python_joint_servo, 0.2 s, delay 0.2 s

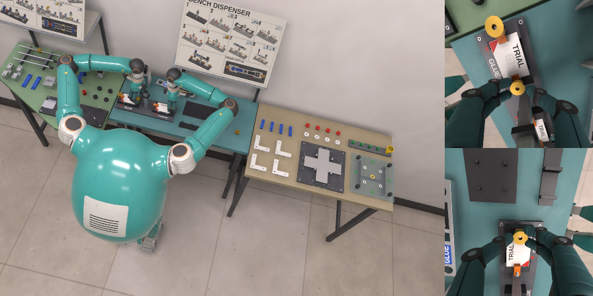R joints 110 54 -71 106 -84 93 70, 469 -90 860, -6 -1 -100, -99 -11 6, 16, tips 0 -17 145, 12 16 146, -12 17 146. L joints 113 56 -75 107 -83 90 56, 468 93 862, -5 2 -100, 93 -36 -5, 22, tips 0 20 145, 12 -19 147, -12 -19 146. Torso joints 372. Base. Camera -600 -367 2462, 49 -1 -87, 21 -97 13
right.servo_j([1.919, 0.950, -1.231, 1.856, -1.468, 1.617, 1.227])
right.gripper.move(0.016)
right.move_thumb(0.000, -0.017, 0.145)
right.move_index(0.012, 0.016, 0.146)
right.move_middle(-0.012, 0.017, 0.146)
left.servo_j([1.976, 0.973, -1.303, 1.872, -1.442, 1.573, 0.971])
left.gripper.move(0.022)
left.move_thumb(0.000, 0.020, 0.145)
left.move_index(0.012, -0.019, 0.147)
left.move_middle(-0.012, -0.019, 0.146)
torso.move(0.372)
base.move(0.000, 0.000, 0.000)

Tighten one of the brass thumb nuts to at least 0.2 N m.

right.servo_j([1.926, 0.990, -1.247, 1.888, -1.458, 1.555, 2.103])
right.gripper.move(0.001)
right.move_thumb(0.000, -0.010, 0.143)
right.move_index(0.012, 0.009, 0.144)
right.move_middle(-0.012, 0.008, 0.143)
left.servo_j([1.997, 1.015, -1.338, 1.894, -1.415, 1.508, 1.767])
left.gripper.move(0.001)
left.move_thumb(0.000, 0.002, 0.138)
left.move_index(0.012, -0.005, 0.142)
left.move_middle(-0.012, -0.006, 0.142)
